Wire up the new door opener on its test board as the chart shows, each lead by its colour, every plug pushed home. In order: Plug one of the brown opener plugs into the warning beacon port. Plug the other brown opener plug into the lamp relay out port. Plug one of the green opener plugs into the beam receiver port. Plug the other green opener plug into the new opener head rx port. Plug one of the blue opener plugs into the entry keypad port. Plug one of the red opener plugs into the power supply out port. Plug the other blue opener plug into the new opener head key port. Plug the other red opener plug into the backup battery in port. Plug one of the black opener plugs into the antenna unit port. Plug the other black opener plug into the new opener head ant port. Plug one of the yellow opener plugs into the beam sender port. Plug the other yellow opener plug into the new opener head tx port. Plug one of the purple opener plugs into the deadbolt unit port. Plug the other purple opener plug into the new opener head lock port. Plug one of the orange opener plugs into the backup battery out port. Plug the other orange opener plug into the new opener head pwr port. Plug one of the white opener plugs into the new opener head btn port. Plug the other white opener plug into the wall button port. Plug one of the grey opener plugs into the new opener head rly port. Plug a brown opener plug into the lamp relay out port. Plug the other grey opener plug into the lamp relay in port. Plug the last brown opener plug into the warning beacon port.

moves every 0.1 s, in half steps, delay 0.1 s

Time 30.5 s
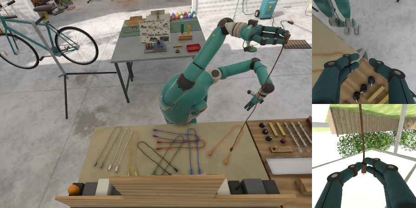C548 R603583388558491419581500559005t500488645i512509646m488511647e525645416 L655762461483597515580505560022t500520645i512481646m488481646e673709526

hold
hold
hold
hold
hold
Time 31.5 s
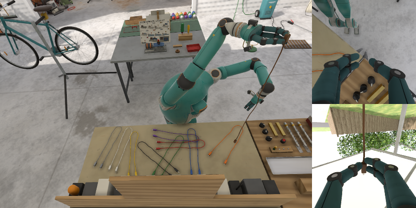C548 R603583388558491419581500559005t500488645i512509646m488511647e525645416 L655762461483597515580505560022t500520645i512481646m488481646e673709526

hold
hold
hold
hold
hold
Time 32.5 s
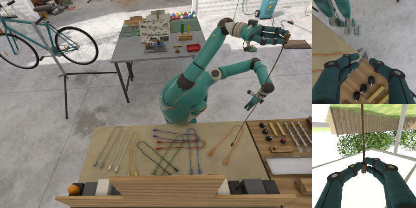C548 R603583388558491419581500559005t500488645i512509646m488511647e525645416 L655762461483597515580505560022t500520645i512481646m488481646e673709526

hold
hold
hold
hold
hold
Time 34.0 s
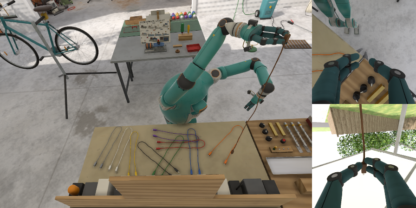C548 R603583388558491419581500559005t500488645i512509646m488511647e525645416 L655762461483597515580505560022t500520645i512481646m488481646e673709526

hold
hold
hold
hold
hold
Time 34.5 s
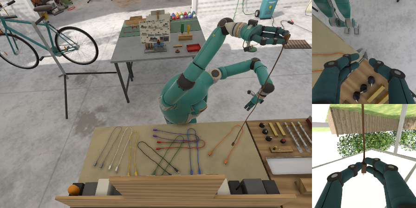C548 R603583388558491419581500559005t500488645i512509646m488511647e525645416 L655762461483597515580505560022t500520645i512481646m488481646e673709526

hold
hold
hold
hold
hold
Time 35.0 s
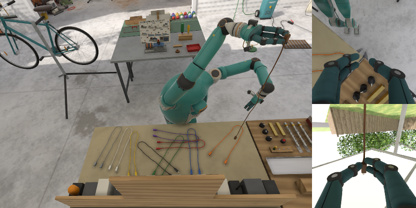C548 R603583388558491419581500559005t500488645i512509646m488511647e525645416 L655762461483597515580505560022t500520645i512481646m488481646e673709526

hold
hold
hold
hold
hold
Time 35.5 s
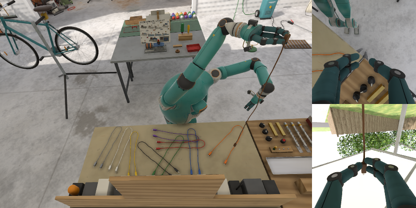C548 R603583388558491419581500559005t500488645i512509646m488511647e525645416 L655762461483597515580505560022t500520645i512481646m488481646e673709526

hold
hold
hold
hold
hold
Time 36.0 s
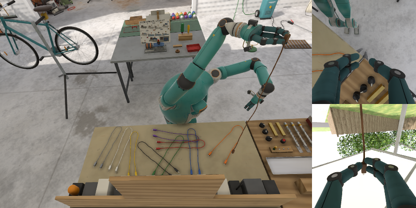C548 R603583388558491419581500559005t500488645i512509646m488511647e525645416 L655762461483597515580505560022t500520645i512481646m488481646e673709526

hold
hold
hold
hold
hold
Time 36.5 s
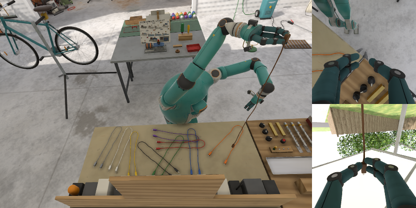C548 R603583388558491419581500559005t500488645i512509646m488511647e525645416 L655762461483597515580505560022t500520645i512481646m488481646e673709526

hold
hold
B499498496
B497493491
B496489485
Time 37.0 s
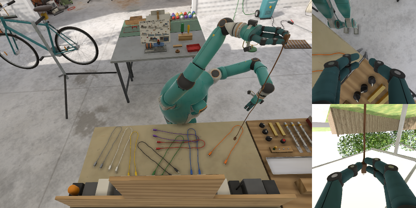C548 R602583387557491419582500558005t500488645i512509646m488511647e523645416 L654762459483597515581505559022t500520645i512481646m488481646e672709524

B494485479
B493480474
B491477469
B490474465
B488471461
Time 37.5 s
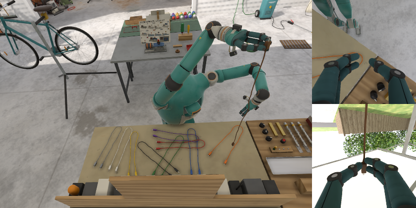C548 R578583378548491413587500549005t500488645i512509646m488511647e503645415 L638762444485597517587505550022t500520645i512481646m488481646e663709507

B487468457
B486467454
B486465452
B486464451
B485464451
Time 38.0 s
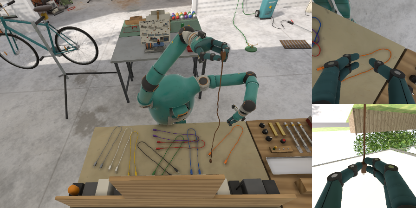C548 R537583369532491406595500532005t500488645i512509646m488511647e471645419 L608762423488597520594505534022t500520645i512481646m488481646e644709480

B485464451
B485465451
B486466453
B486467455
B487469457
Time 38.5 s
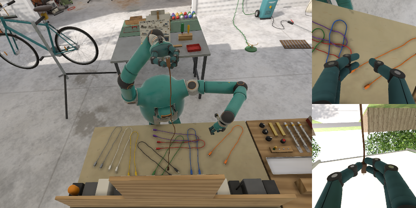C548 R494583367514491401599500514005t500488645i512509646m488511647e438645429 L574762408492597521599505516022t500520645i512481646m488481646e620709457

B489472461
B490475465
B491478470
B493481475
B495485481
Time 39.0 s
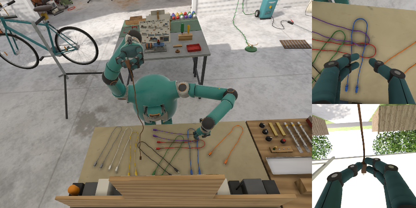C548 R464582371502491400600500502005t500488645i512509646m488511647e417645439 L549762401495597522600505503022t500520645i512481646m488481646e601709444

B496490486
B498494492
hold
hold
hold
